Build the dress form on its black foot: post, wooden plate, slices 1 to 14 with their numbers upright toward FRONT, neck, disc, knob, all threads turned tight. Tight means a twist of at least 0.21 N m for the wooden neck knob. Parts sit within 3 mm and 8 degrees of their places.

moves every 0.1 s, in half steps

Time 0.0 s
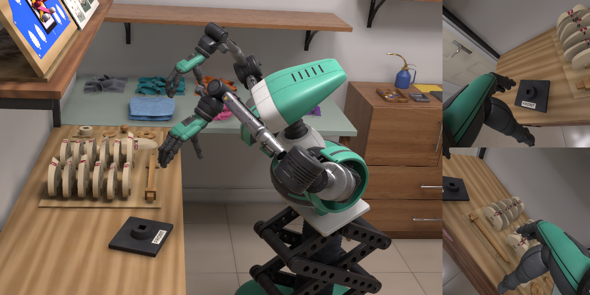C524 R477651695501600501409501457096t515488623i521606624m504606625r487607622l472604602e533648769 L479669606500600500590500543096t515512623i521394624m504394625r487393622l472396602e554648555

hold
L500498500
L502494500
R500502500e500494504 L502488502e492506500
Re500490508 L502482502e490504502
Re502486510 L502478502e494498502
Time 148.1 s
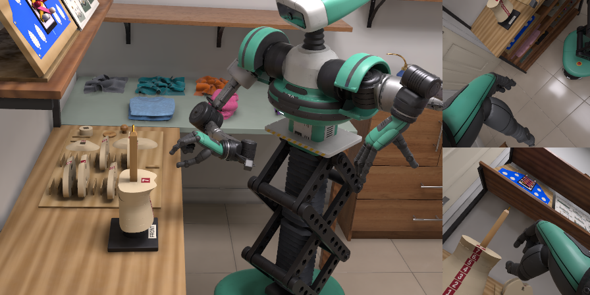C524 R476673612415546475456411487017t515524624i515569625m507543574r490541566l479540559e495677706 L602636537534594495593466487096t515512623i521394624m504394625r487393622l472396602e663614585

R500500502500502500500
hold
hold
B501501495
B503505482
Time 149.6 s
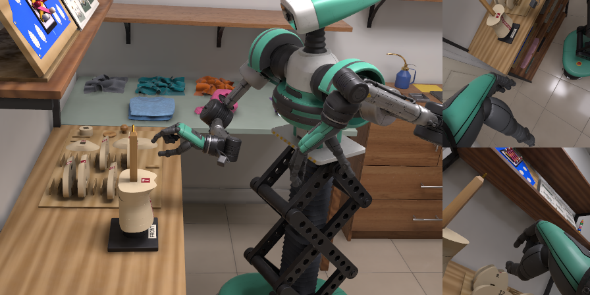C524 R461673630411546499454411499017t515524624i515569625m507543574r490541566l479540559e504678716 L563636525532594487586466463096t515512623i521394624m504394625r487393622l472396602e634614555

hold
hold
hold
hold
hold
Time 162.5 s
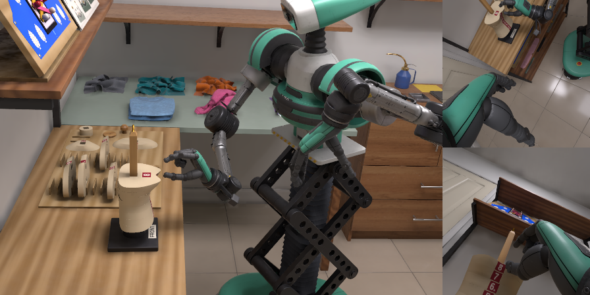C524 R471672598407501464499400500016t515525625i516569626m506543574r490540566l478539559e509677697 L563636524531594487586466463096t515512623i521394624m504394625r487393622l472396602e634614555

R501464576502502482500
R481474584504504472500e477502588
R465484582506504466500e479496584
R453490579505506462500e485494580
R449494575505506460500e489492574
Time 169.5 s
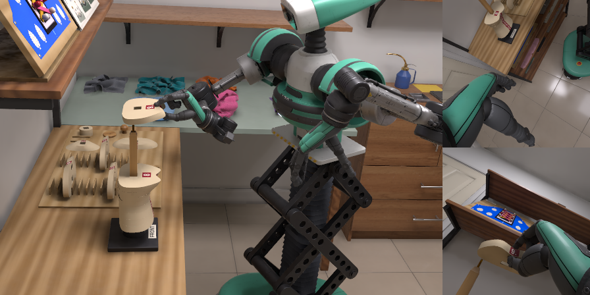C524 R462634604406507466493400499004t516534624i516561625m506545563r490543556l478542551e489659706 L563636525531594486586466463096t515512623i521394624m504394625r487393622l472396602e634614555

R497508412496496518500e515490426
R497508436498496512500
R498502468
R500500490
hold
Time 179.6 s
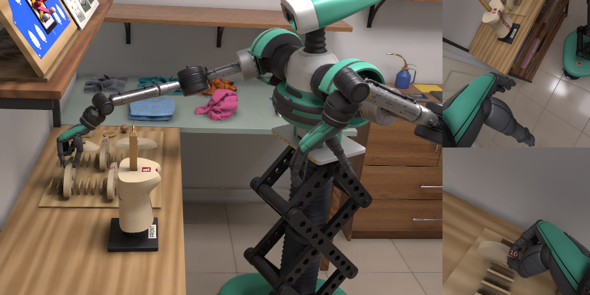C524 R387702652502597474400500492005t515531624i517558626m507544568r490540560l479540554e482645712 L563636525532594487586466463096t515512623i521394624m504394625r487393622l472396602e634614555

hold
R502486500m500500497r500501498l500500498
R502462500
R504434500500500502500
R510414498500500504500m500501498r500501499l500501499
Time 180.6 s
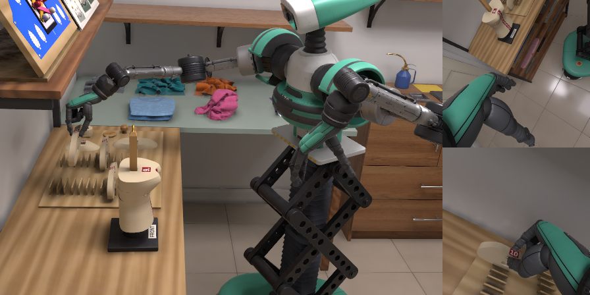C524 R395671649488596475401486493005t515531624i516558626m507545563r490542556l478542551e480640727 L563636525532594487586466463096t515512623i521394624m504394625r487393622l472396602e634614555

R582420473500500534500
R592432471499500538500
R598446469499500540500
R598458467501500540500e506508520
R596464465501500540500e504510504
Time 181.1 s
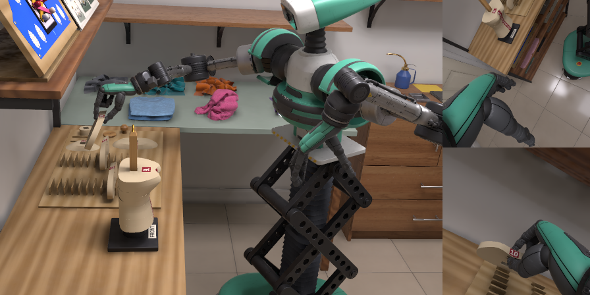C524 R417656641457587475412454493005t515531624i516558626m507545563r490542556l478542551e482641737 L563636525532594487586466463096t515512623i521394624m504394625r487393622l472396602e634614555

R590468463499500540500e502514492
R587470461499500542500e502518480
R583470459499500542500e500518470
R579468457499498542500e500518464
R575472457497498540500e499518460
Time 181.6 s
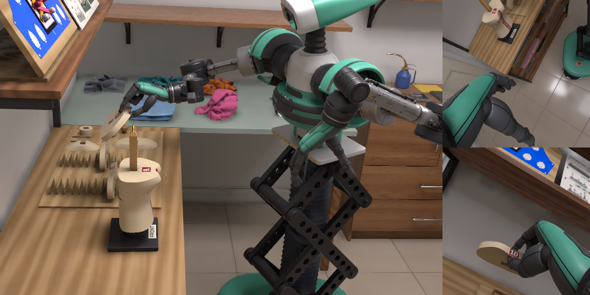C524 R437647631429565473434426493005t515531624i516558626m507545563r490542556l478542551e482645732 L563636525532594487586466463096t515512623i521394624m504394625r487393622l472396602e634614555

R571472455497498540500e499516456
R567472455495498542500e499514452
R563472453495496542500e499510450
R561474453495496542500e501508448
R557474451495496542500e501506446
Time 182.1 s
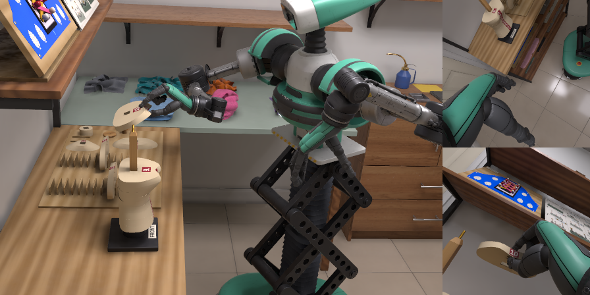C524 R453639620412536469464407496005t515531624i516558626m507545563r490542556l478542551e482648720 L563636525532594486586466463096t515512623i521394624m504394625r487393622l472396602e634614555

R555476447495496542500e503504442
R551478439495496540500e505502438
R537484426494496536500e511500426
R517498406496496530500e517502414
R503506404496496522500e521502416
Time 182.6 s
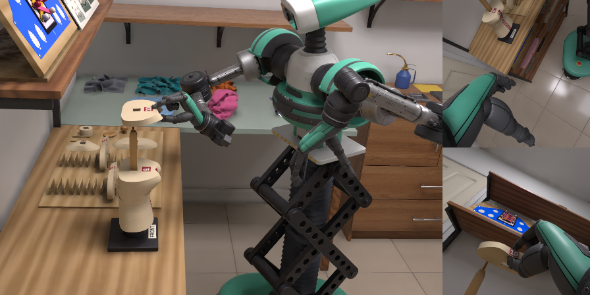C524 R461634601406506465494400499005t515531624i516558626m507545563r490542556l478542551e485649703 L563636525532594486586466463096t515512623i521394624m504394625r487393622l472396602e634614555

R497508422496496516500e521500432
R497504452498498510500
R498502480
hold
Rt503515495r499501500
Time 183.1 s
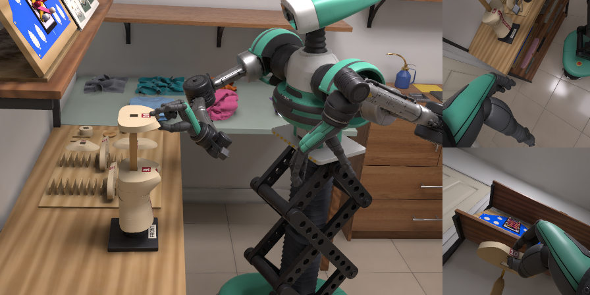C524 R461635592407499464501400500005t515531624i516558626m507545563r490542556l478542551e488649692 L563636525531594486586466463096t515512623i521394624m504394625r487393622l472396602e634614555

hold
hold
hold
hold
hold
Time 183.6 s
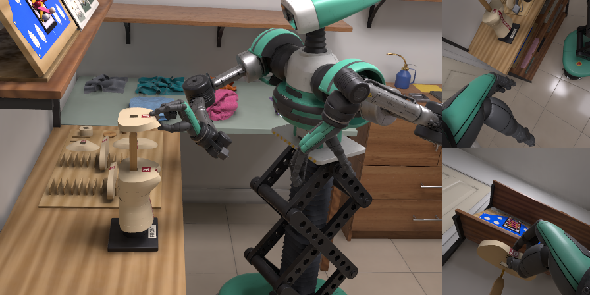C524 R461635592407500464500400500005t516531624i516558626m507545563r490543556l478542551e488649693 L563636524532594487586466463096t515512623i521394624m504394625r487393622l472396602e634614555

hold
hold
hold
hold
Rt501515496
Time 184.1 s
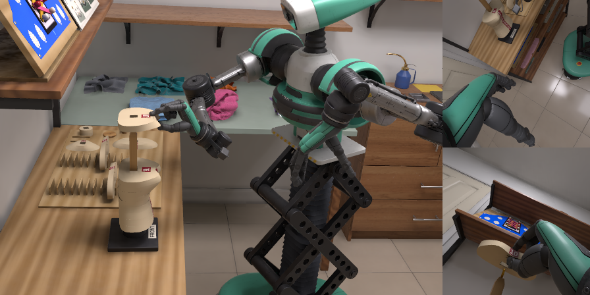C524 R461635592407500464500400500005t516531624i516558626m507545563r490543556l478542551e488649693 L563636524532594487586466463096t515512623i521394624m504394625r487393622l472396602e634614555

hold
hold
hold
hold
hold
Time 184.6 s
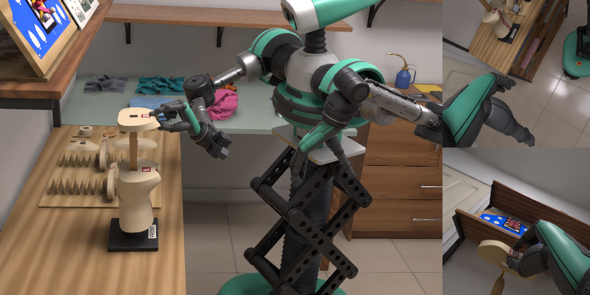C524 R461635592407500464500400500005t516531624i516558626m507545563r490543556l478542551e488649693 L563636524532594487586466463096t515512623i521394624m504394625r487393622l472396602e634614555

hold
R500506502504502504500
R500516502506504508500
R500526502508504508500t500515496
R500532500506502506500
R500536500
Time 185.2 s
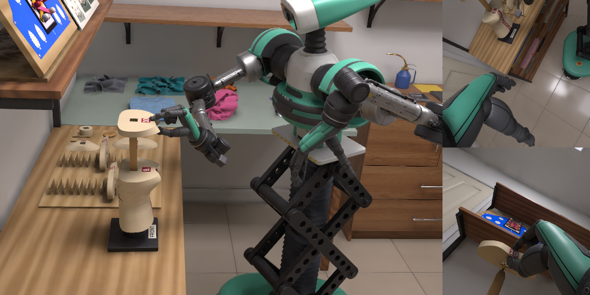C524 R460640593406497466505400495005t516531624i516558626m507545563r490543556l478542551e488650693 L563636524531594487586466463096t515512623i521394624m504394625r487393622l472396602e634614555

R500536500
R500534500
R500530500t500511497i502488496
R500518500t500504499i501496499
Rt500499500i500501500
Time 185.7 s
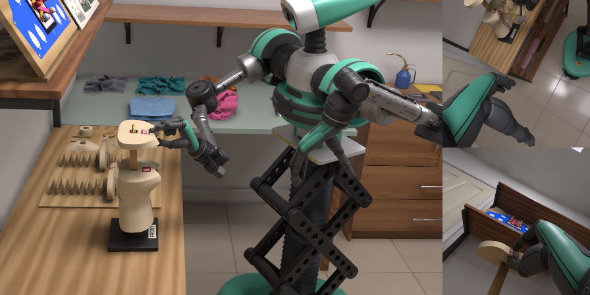C524 R460647593406497466505400495006t515531625i516558626m507545563r490543556l478542551e490654692 L563636524532594487586466463096t515512623i521394624m504394625r487393622l472396602e634614555

Rt500499500i500501500
R500500502t500498500i499502500
Rt500498500
Rt500495499i499507499m500500502r500499501l500499501
Rt500493500i499509499r500500503
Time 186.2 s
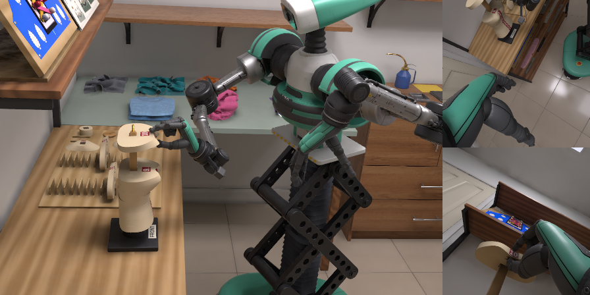C524 R460648593406497466505400495011t515527625i515562626m507545563r490543556l478542551e490654692 L563636525531594487586466463096t515512623i521394624m504394625r487393622l472396602e634614555

Rt500493499i500508499m500499507r500500504l501498505
Rt500496500i500504500m500497506r500499503l501499503
R500504500t500499500m500499507r501497504l501499506
R500524500496500496500t500501500m500500505r500498504e506506494
R500550500494498494500r500499505l500499504e514516492
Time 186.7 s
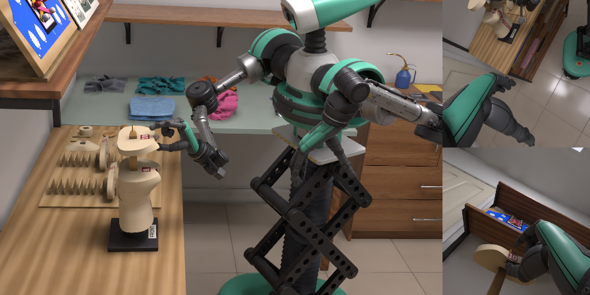C524 R460649593406497466504400496021t515521624i515570625m507543572r490540563l479539558e491654692 L563636525532594487586466463096t515512623i521394624m504394625r487393622l472396602e634614555

R500566500492496492500t500501500r500500502l500500502e520524492
R502564502494496494500r500500502
R510550502
R516532502
R524520502
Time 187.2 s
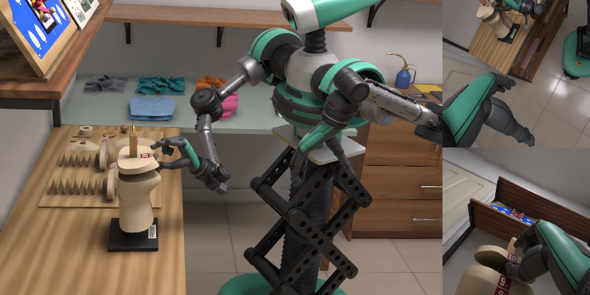C524 R462663593407499464501400500020t515521624i515570626m507543573r490540566l478539560e495660690 L563636525532594487586466463096t515512623i521394624m504394625r487393622l472396602e634614555

R528518504
R532518504
R530516504
R520510504t500501500
R506504502t500503500
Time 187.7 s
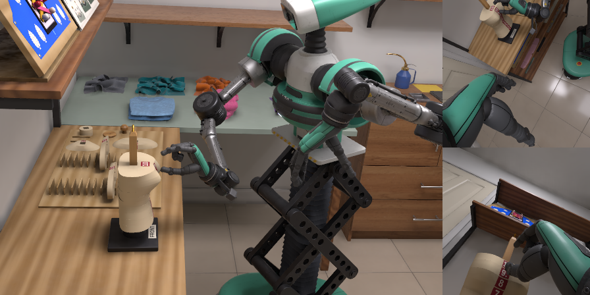C524 R469667594407500464501400500020t515522624i515570626m507543574r490540566l478539560e498663690 L563636524532594487586466463096t515512623i521394624m504394625r487393622l472396602e634614555

hold
hold
hold
R508488520500500498500
R515476542500500494500t500499500i500501500
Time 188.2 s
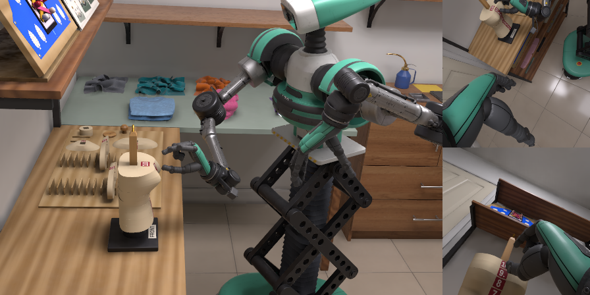C524 R470666596407501464500400500017t515524624i515570626m507543574r490540566l478539560e497663691 L563636524531594487586466463096t515512623i521394624m504394625r487393622l472396602e634614555

R505470570500500488500
R487474588502502480500
R463488598504502470500
R447502599504502464500
R437510597503502460500e479480608
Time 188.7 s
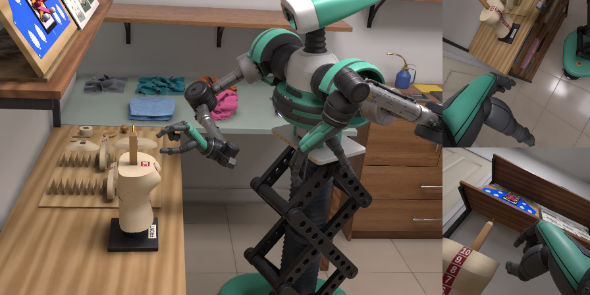C524 R463664618409523465476403497019t515523624i515571626m507543574r490540566l478539560e489661713 L563636525531594487586466463096t515512623i521394624m504394625r487393622l472396602e634614555

R435512595503504460500e483472606
R433510595505504460500e491466606
R433512595505502460500e499462606
R433510595505502460500e505456606
R435512595503502460500e511450602
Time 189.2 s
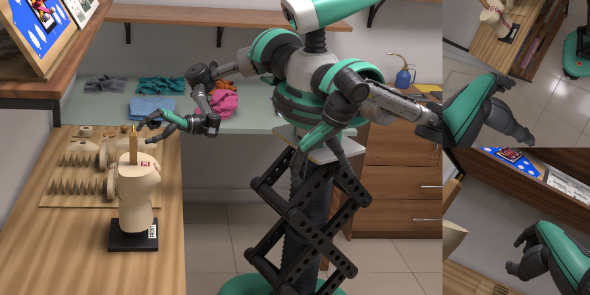C524 R447668642422555468444417494019t515523624i515571626m507543574r490540566l478539560e488652740 L563636525532594487586466463096t515512623i521394624m504394625r487393622l472396602e634614555

R433512595503502460500e517444596
R433512595505502460500e523440590
R433514593505502460500e527440582
R433516593505502460500
R431520593505502460500
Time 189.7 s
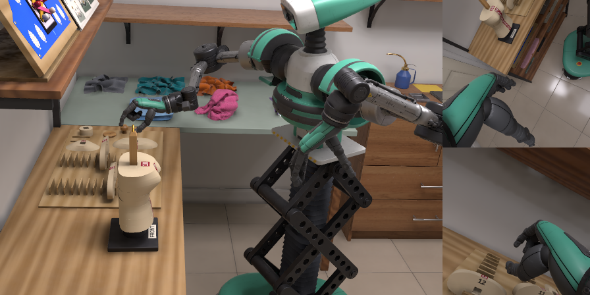C524 R431673665445579472419441493019t515523624i515571626m507543574r490540566l478539560e494638762 L563636525531594487586466463096t515512623i521394624m504394625r487393622l472396602e634614555

R433524593505502458500
R433528591503502458500
R435532591503500460500
R435540589501500460500
R437544587501500458500
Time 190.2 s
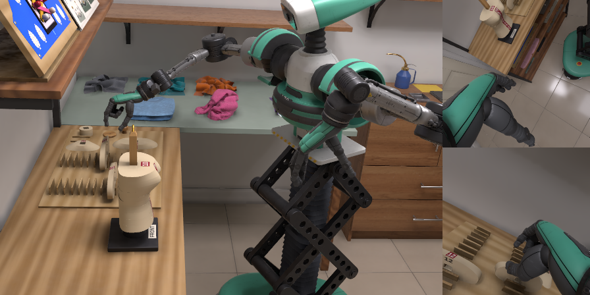C524 R416682688476594475404473493019t515523624i515571626m507543574r490540566l478539560e500630771 L563636525531594487586466463096t515512623i521394624m504394625r487393622l472396602e634614555

R439550583501500458500
R443552575499498462500
R455546559500498470500
R471534542500500480500e486502484
R486518520500500490500e490498490
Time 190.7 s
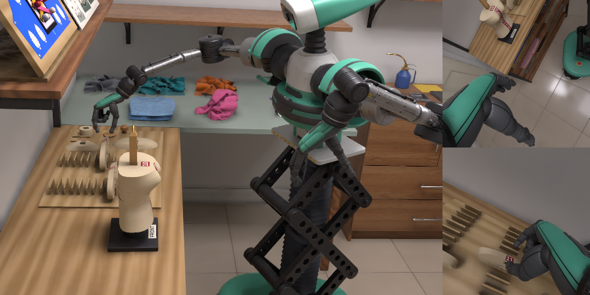C524 R406692704501597474400499492019t515523624i515571626m507543574r490540566l478539560e497630768 L563636525532594486586466463096t515512623i521394624m504394625r487393622l472396602e634614555

R496506508500500496500
hold
hold
hold
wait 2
R500502500
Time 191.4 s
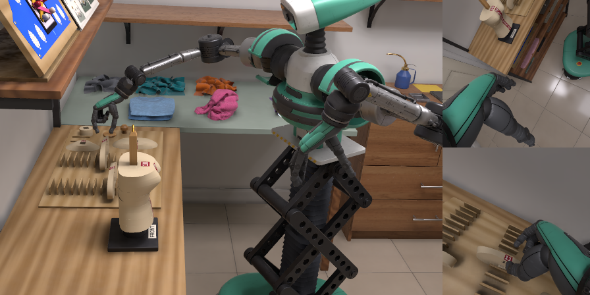C524 R406693704502597474400500492019t515523624i515571626m507543574r490540566l478539560e496630768 L563636525531594487586466463096t515512623i521394624m504394625r487393622l472396602e634614555

hold
hold
hold
R502524500
R502546500
R502558500
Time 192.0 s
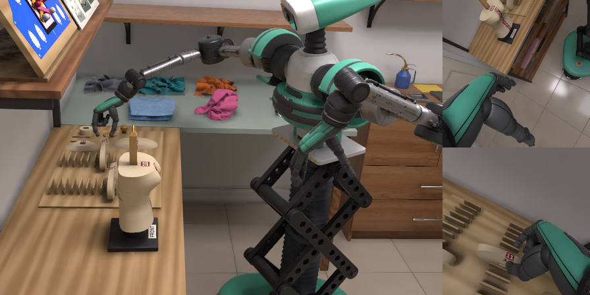C524 R406698704502597474400500492019t515523624i515571626m507543574r490540566l478539560e496631767 L563636525531594487586466463096t515512623i521394624m504394625r487393622l472396602e634614555

R498548500
R500530500
hold
hold
Rt500502500i500497500
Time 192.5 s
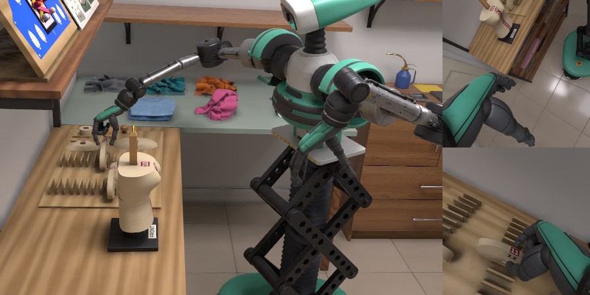C524 R406704704502597474400500492019t515523624i515571626m507543574r490540566l478539560e495633766 L563636525531594487586466463096t515512623i521394624m504394625r487393622l472396602e634614555

Rt500505500i500494500
hold
Rt499504500i500494500
Rt499504500i500494500
Rt500504500i501494500
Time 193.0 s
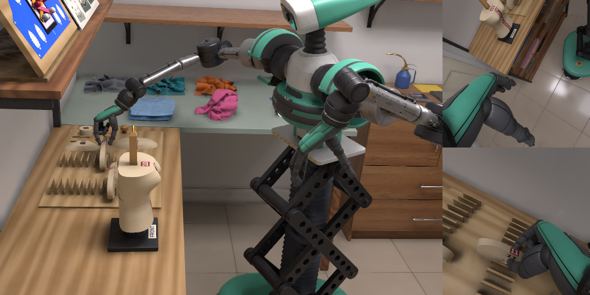C524 R406704704502597474400500492009t515529624i515563626m507543574r490540566l478539560e495633766 L563636525532594487586466463096t515512623i521394624m504394625r487393622l472396602e634614555

R500500500t500504500i501494500
Rt500502500
Rt501504499i501494498
Rt501510497i501489496m500500497r500500497l501500497
Rt501514495i502486494
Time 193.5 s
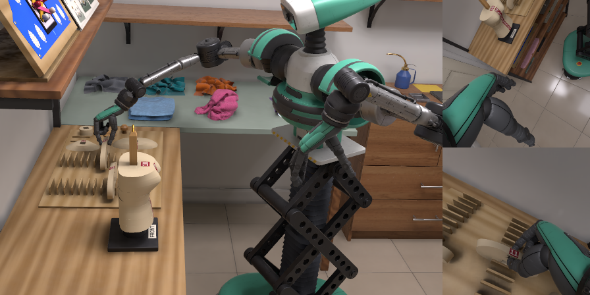C524 R406704704502597474400500492005t515531624i516559626m507544573r490540565l479539559e495633766 L563636525532594487586466463096t515512623i521394624m504394625r487393622l472396602e634614555

Rm500500497r500500497
Rt501515496i502486495m500500497r500500497l501500497
Rm500500497
Rm500500497r500500497
Rm500500497r500500497l500500498
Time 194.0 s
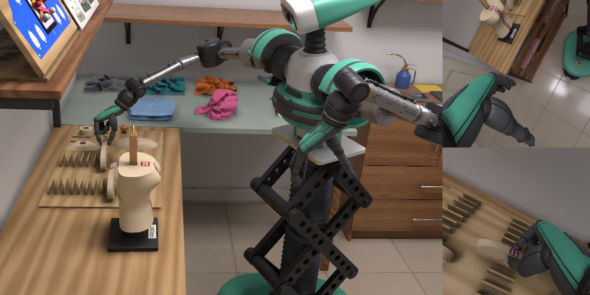C524 R406704704502597474400500492004t515532624i516559625m507544568r490540561l479539555e495633766 L563636525531594487586466463096t515512623i521394624m504394625r487393622l472396602e634614555

hold
R500496500i503485495m500500497r500501498l500500498
R500474500
R502448498
R504422494500500504500m500501498r499501499l500501499
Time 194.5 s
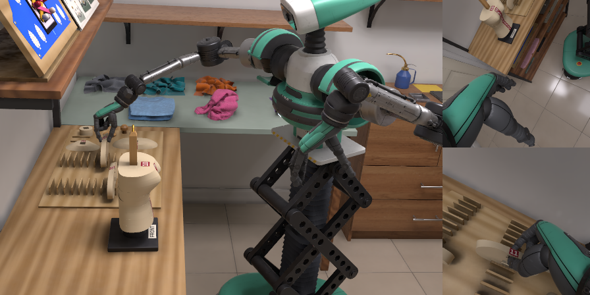C524 R406700704502597474400500492004t515532624i517559626m507544564r490541558l479539552e496632767 L563636525532594487586466463096t515512623i521394624m504394625r487393622l472396602e634614555

R510410488500500506500
R514402482500500510500
R520406474500500512500t502514496r500501499l500501499
R525408462500500518500
R533408452500500522500
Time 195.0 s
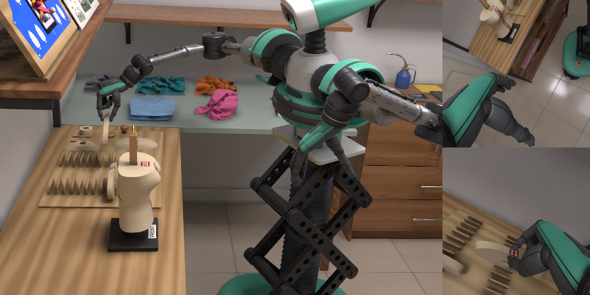C524 R409677698492596475401490492005t514532624i517559626m507545563r490542556l478541551e499627771 L563636525532594487586466463096t515512623i521394624m504394625r487393622l472396602e634614555

R545414435498500530500
R551422425498500536500t503514496r500501499l500501500
R557438417501500538500e492496492
R557448413501500540500
R559456411499500542500
